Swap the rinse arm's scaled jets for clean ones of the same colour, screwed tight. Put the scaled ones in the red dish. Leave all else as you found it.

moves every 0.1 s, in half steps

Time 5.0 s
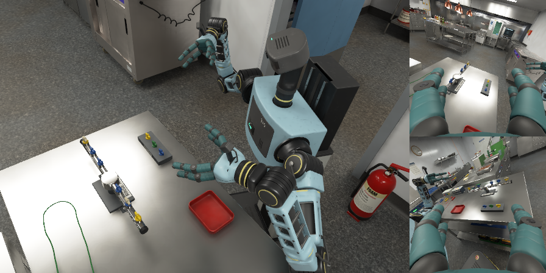C545 R503660511462525411421541545112t519434631i519566631m481566631r481434631e545720564 L504643376423519561556476579112t519566631i519434631m481434631r481566631e582699330

R502500500 L502498500
R502494500 L502494500
R502484500e500486500 L502484502e500486500
R504468502e500470498 L504470502e500472500
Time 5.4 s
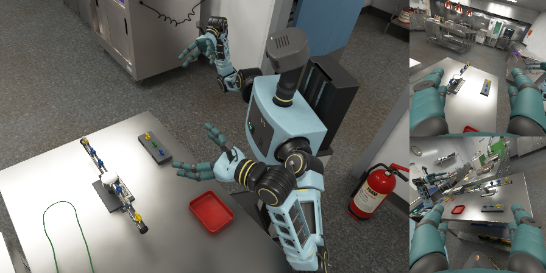C545 R503659511462525411421541545112t519434631i519566631m481566631r481434631e544719564 L504642376423519561556476579112t519566631i519434631m481434631r481566631e582698329

R504454502e500456500 L504454502e500456500
R504442502e496444506 L504442500e502442498
R502440500e496442506 L502440500e502440496
R502446500e498446502 L502444500e500446498
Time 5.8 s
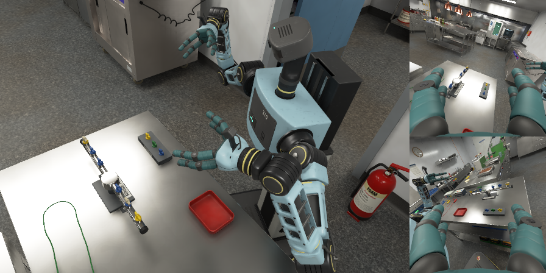C545 R503648511462525411421541545112t519434631i519566631m481566631r481434631e544709565 L505631376423519561556476579112t519566631i519434631m481434631r481566631e583688329

R502452500e502452498 L502452500e500452500
R502452500e502452498 L502450500e500452500
R502450500e500450500 L502448500e500450500
R502450500e500450500 L502448500e500450500
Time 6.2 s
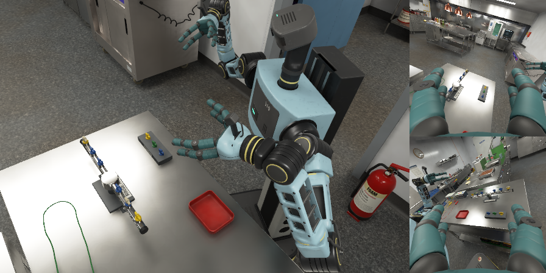C545 R503639511462525411421541545112t519434631i519566631m481566631r481434631e544700565 L504622376423519561556476579112t519566631i519434631m481434631r481566631e583679329

R502450502e500452500 L502450500e500452500
R502452502e500454498 L502452500e500454500
R504456500e502458496 L504458502e498460502
R504468500e506468492 L504468502e498472504
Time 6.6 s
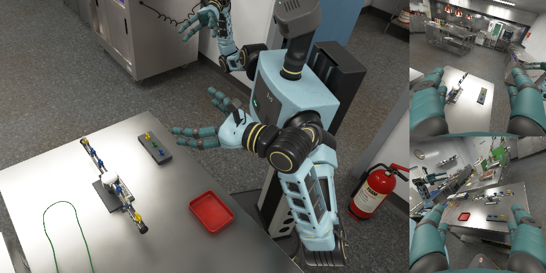C545 R503631511462525411421541545112t519434631i519566631m481566631r481434631e544691564 L504614376423519561556476579112t519566631i519434631m481434631r481566631e583670329

hold
hold
hold
R502496500
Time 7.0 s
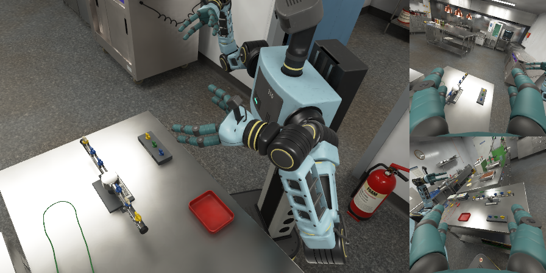C545 R503630511462525411421541545112t519434631i519566631m481566631r481434631e545689563 L504613376423519561556476579112t519566631i519434631m481434631r481566631e582668330

hold
hold
B500500501
L502498500 B503501509
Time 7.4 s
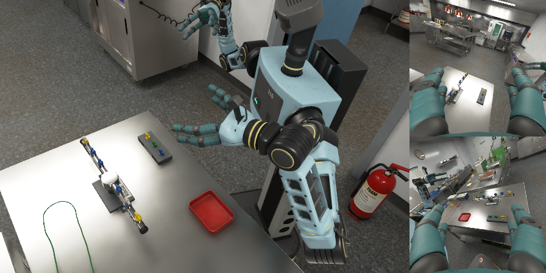C545 R503629511462525411421541545112t519434631i519566631m481566631r481434631e544689564 L505613376423519561556476579112t519566631i519434631m481434631r481566631e583668330

B507503523
B512506539
B516508552
B520509561
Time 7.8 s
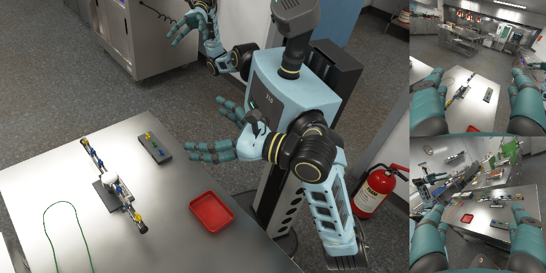C545 R492629495474524407415541534112t519434631i519566631m481566631r481434631e529689555 L511612361415519550545476586112t519566631i519434631m481434631r481566631e592668326

B521509566
B521510567
B519510564
B517508556
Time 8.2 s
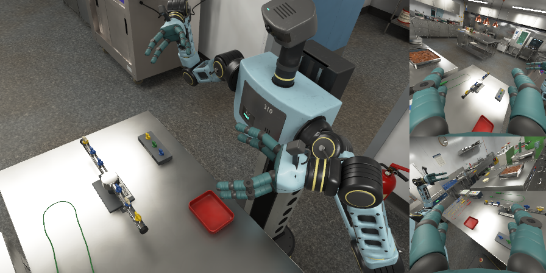C545 R478629467493525403410541517112t519434631i519566631m481566631r481434631e503689534 L524612340407519532527476593112t519566631i519434631m481434631r481566631e611668322

B514506544
B509504530
B504502514
hold
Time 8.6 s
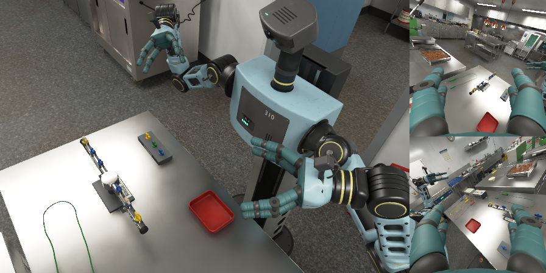C545 R475629456500525403409541510112t519434631i519566631m481566631r481434631e492689522 L531612333405519525520476595112t519566631i519434631m481434631r481566631e621668322

hold
hold
hold
hold
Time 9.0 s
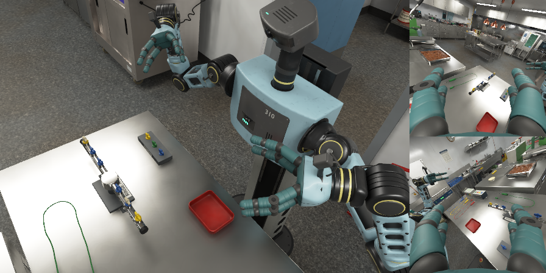C545 R475629457500525403409541510112t519434631i519566631m481566631r481434631e493689522 L530612333405519525520476595112t519566631i519434631m481434631r481566631e620668322

hold
hold
hold
R500500500
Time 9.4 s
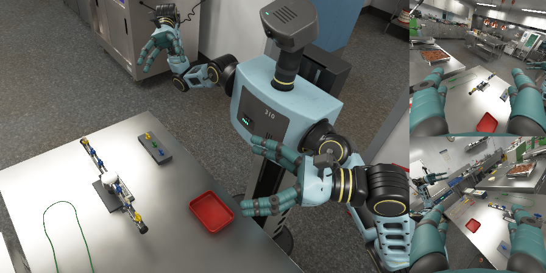C545 R475629457500525403409541510112t519434631i519566631m481566631r481434631e493689522 L530612334405519525520476595112t519566631i519434631m481434631r481566631e620668322

R497498497500498496500
R494498493499496491500e488498491
R491498490499494485500e480500484
R484498486499492478500e474498478
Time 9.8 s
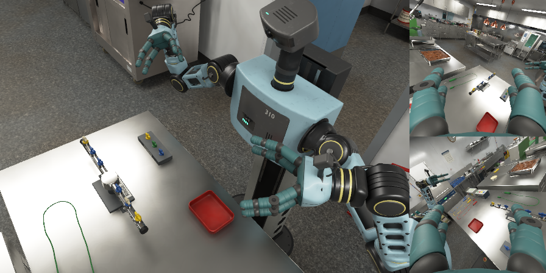C545 R474629455505524403412547507112t519434631i519566631m481566631r481434631e491689521 L530612333405519525520476595112t519566631i519434631m481434631r481566631e620668322

R479496477500490472500e469496476
R475496469502488467500e464492472
R472500460506486462500e457488467
R469502452510484457500e454484462
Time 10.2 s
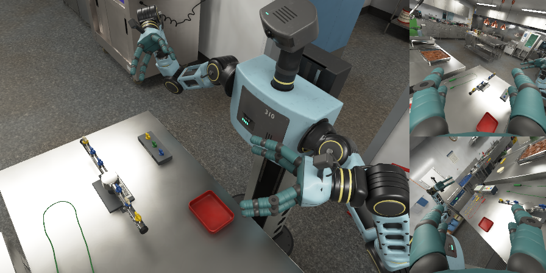C545 R469629449518524405424565501112t519434631i519566631m481566631r481434631e484687516 L530612333405519525520476595112t519566631i519434631m481434631r481566631e620668322

R468504441515484454500e451478458
R468508431522486453500e450472456
R469514422531488452500e448466455 L502500501
R471520417537492452500e448458455
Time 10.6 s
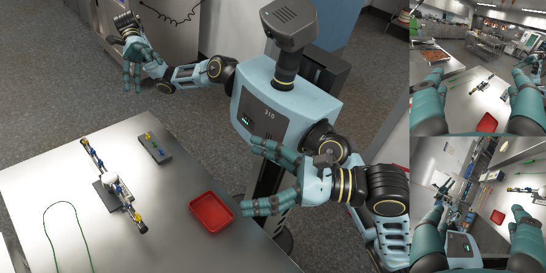C545 R463631436536530412447585507112t519434631i519566631m481566631r481434631e475682508 L530612333405519525520476595112t519566631i519434631m481434631r481566631e620668322

R470526414545496453500e452452457
R470534414552502453500e456446458
R469542416557508455500e460442459
R467552424562516459500e466440466
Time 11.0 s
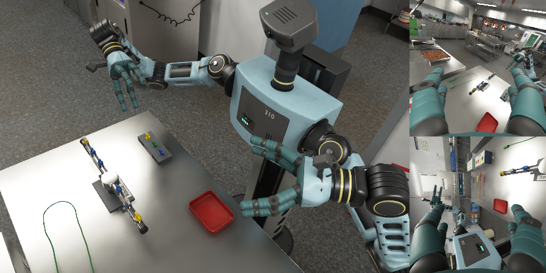C545 R457638420547545424474589537112t519434631i519566631m481566631r481434631e466672500 L530612333405519525520476595112t519566631i519434631m481434631r481566631e620668322

R460558436566524465500e470432472
R452562452569532470500e476430478
R445566471570538473500e481430482
R436564489569546476500e486432486
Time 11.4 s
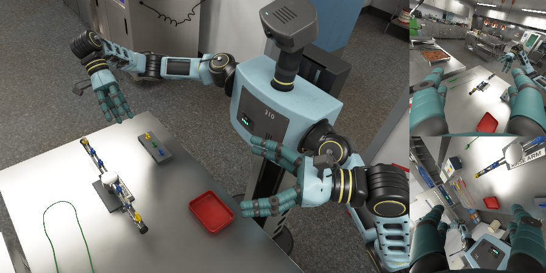C545 R448651412546566440502566575112t519434631i519566631m481566631r481434631e461660495 L530612333405519525520476595112t519566631i519434631m481434631r481566631e620668322

R429562508566550482500e490432492
R424556525562554487500e494436498
R420546543559558490500e499440502 Le498500499
R422538556554560492500e501442503
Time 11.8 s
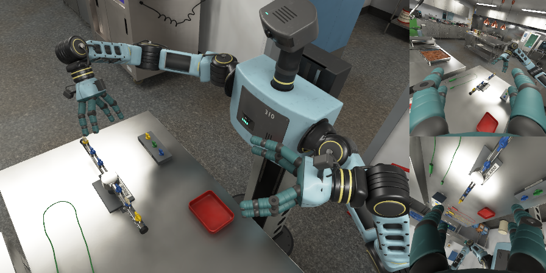C545 R434661417535583456536532588112t519434631i519566631m481566631r481434631e460648494 L530612333405519525520476595112t519566631i519434631m481434631r481566631e620668322

R424530566549558495500e506452507
R430522572541554498500e505456508
R437514573537550499500e508462507
R446508570530546500500e504466506
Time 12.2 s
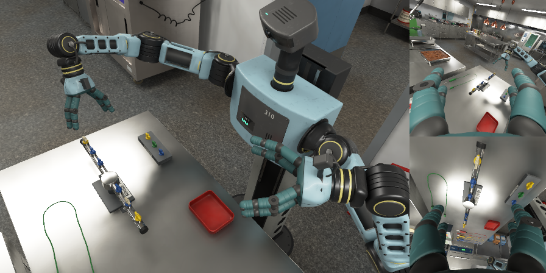C545 R420665429525592468564508576112t519434631i519566631m481566631r481434631e461640495 L530612333405519525520476595112t519566631i519434631m481434631r481566631e620668322

R456504561525540501500e508472507
R468502552519532501500e504482506
R477500538515522501500e504486501
R487500525508514501500e502490501
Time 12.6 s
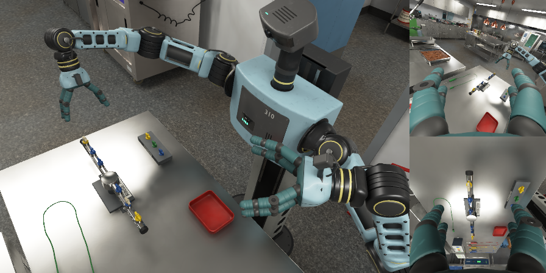C545 R414666438520595475578500563112t519434631i519566631m481566631r481434631e462636496 L530612333405519525520476595112t519566631i519434631m481434631r481566631e620668322

R495498513
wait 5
R504498501
hold
hold
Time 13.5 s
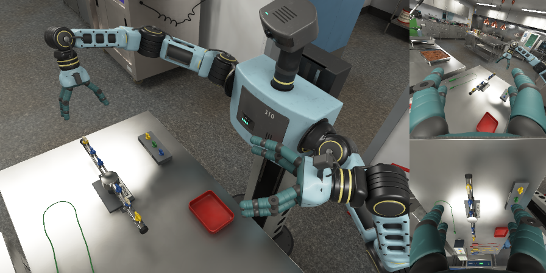C545 R414666439519595475579500561112t519434631i519566631m481566631r481434631e462635497 L530612333405519525520476595112t519566631i519434631m481434631r481566631e620668322

R504498501
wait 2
R501506496t500504500i500496500m500496500r500504500
R499514491t500512500i500488500m500488500r500512500
R497524484t500512500
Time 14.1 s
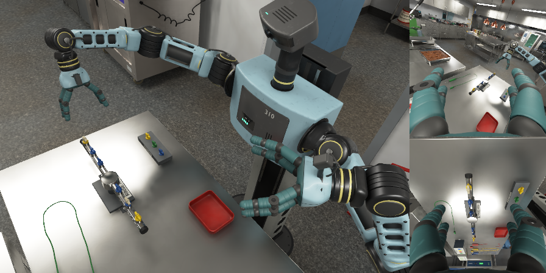C545 R414667439519595475579500561106t519439631i519561632m481561632r481439632e462636497 L530612333405519525520476595112t519566631i519434631m481434631r481566631e620668322

R496528482t500511500i500489500m500489500r500511500
R495530479500502500500t500511500i500490500m500490500r500510500
R497530480t500511500i500489500m500489500r500511500
R497534480t500511500i500489500m500489500r500511500
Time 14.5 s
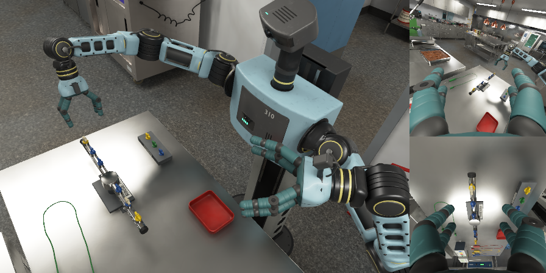C545 R413672435519595476579500561081t519452631i519550632m481550632r481450632e461637494 L530612333405519525520476595112t519566631i519434631m481434631r481566631e620668322

R498534482t500511500i500490500m500490500r500510500
R497536484t500511500i500489500m500489500r500511500
R499536487t500505500i500489500m500489500r500511500
R498536489t500504499i500496499m500496499r500504499
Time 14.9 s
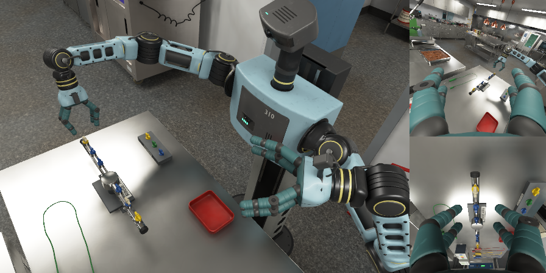C545 R412679431519595475579500561053t519467632i519536632m481536632r481464632e460639492 L530612333405519525520476595112t519566631i519434631m481434631r481566631e620668322

R500536494i500495499m500496499r500505499
R501534498t500507499i500492499m500492499r500508499
R502532501t500501500i500499500m500499500r500501500
R502526501t500506500i500491499m500490499r500509499
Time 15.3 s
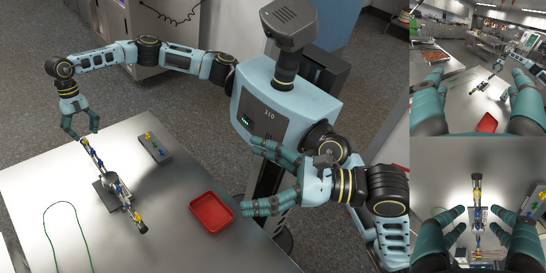C545 R412685430519595475579500561043t519471631i519530631m481530631r481470631e460642492 L530612333405519525520476595112t519566631i519434631m481434631r481566631e620668322

R502520501t500498500i500502500m500501500r500498500
Rm500502500
hold
hold
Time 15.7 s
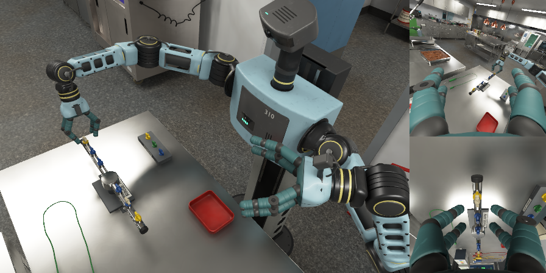C545 R411689430519595475579500561045t519469631i519531631m481530631r481469631e460643493 L530612333405519525520476595112t519566631i519434631m481434631r481566631e620668322

hold
hold
R499514502t500504500i500496500m500495500r500504500
R499526502502498501500
R499532502t500504500i500495500r500505500
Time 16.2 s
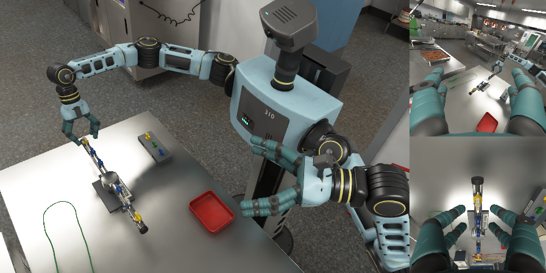C545 R411692430519595476579500561040t519472631i519528631m481527631r481472631e460643492 L530612333405519525520476595112t519566631i519434631m481434631r481566631e620668322

R501526503t500504500i500496500m500495500r500504500
R501516503t500504500i500495500r500505500
Rt500504500i500496500m500496500r500504500
Rt500504500i500496500m500496500r500504500
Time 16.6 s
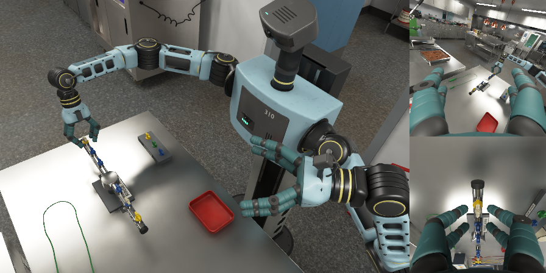C545 R411695431519595476579500561030t519477631i519523631m481523631r481477631e460645492 L530612333405519525520476595112t519566631i519434631m481434631r481566631e620668322

Rt500504500i500496500m500496500r500504500
Rt500504500i500496500m500496500r500504500
Rt500504500i500496500m500496500r500504500
Rt500504500i500496500m500496500r500504500
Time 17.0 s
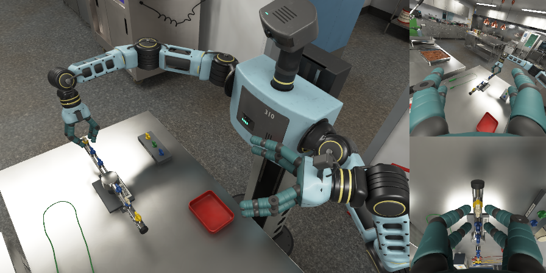C545 R411695431519595476579500561021t519482631i519519631m481518631r481481631e460645492 L530612333405519525520476595112t519566631i519434631m481434631r481566631e620668322

Rt500504500i500496500m500496500r500504500
Rt500504500i500496500m500496500r500504500
Rt500504500i500496500m500496500r500504500
Rt500504500i500496500m500496500r500504500
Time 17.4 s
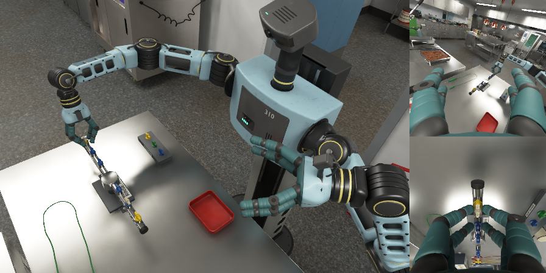C545 R411695431519595476579500561012t519486631i519515631m481514631r481485631e460645492 L530612333405519525520476595112t519566631i519434631m481434631r481566631e620668322

R504498501500494500500t500504500i500496500m500502500r500504500
R505498504500468500500t500504500i500502500r500498500
R506500507500436500500t500505498i500491497m500491497r500508497
R507500509500416500500t500517491i500474486m500472486r500526486
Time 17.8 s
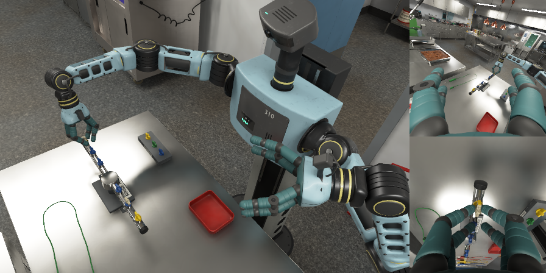C545 R411695431524595482561500579006t519490631i519511630m481510629r481491629e459645489 L530612333405519525520476595112t519566631i519434631m481434631r481566631e620668322

R509498510500410500500t500527482i500460470m500459470r500539470
R507498511500412500500t500531478i500457462m500462465r500538466
R507498511500414500500t499529479m500463466
R504498512500416500500t498527482i500459466m500465470r500534471
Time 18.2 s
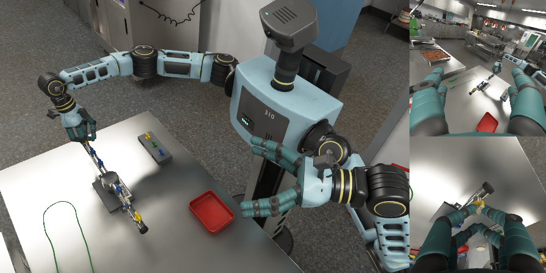C545 R413695433531595497510500600002t520492629i519510630m481505628r481496627e458645480 L530612333405519525520476595112t519566631i519434631m481434631r481566631e620668322

R501498513500416500500t498529480i500456461m500462466r500537467
R501498513500412500500
R501496515500412500500
R500496511500438500500r500537466
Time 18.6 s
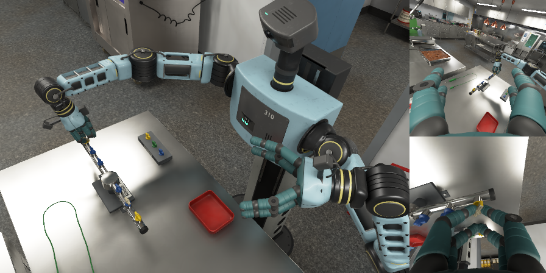C545 R412695435528595513457500590002t519492629i519510630m481504628r481495627e459644474 L530613333405519525520476595112t519566631i519434631m481434631r481566631e620668322

R501498509500470500500
R502498507500492500500
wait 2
R502496505t499523486i500464473m500469476r500530477
R502494505t500508496i500486493m500488494r500512494
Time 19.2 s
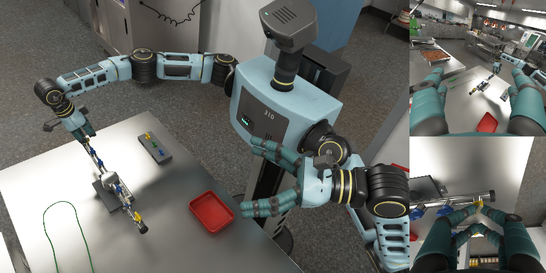C545 R412695435527595516450500587003t519491629i519510630m481505628r481495628e459644473 L530613333405519525520476595112t519566631i519434631m481434631r481566631e620668322

R502490505t500499500i500501500m500501500r500499500
R504484506499506502500t500497500i500503500m500503500r500497500
R509478510496526505500t500497500i500505500m500504500r500496500
R517478513492550505500t499483500i500518500m500518501r500482501e503488561
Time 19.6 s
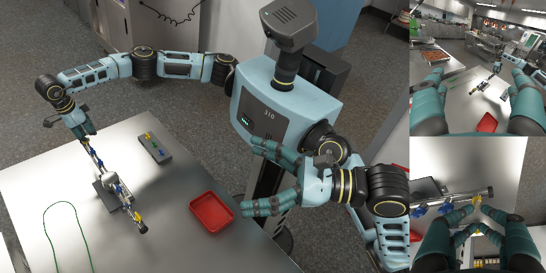C545 R413692436527596512458500591012t519486630i519514630m481509628r481491628e459643475 L531612333405519525520476595112t519566631i519434631m481434631r481566631e620668322

R520488514485576505500t499470500i500525501m500528503r500472503
R523498513483594500500t499478500m500525502r500475502
R524504509481604493500t500490500m500517501r500484501
R522508504481602489500i500506500r500492500
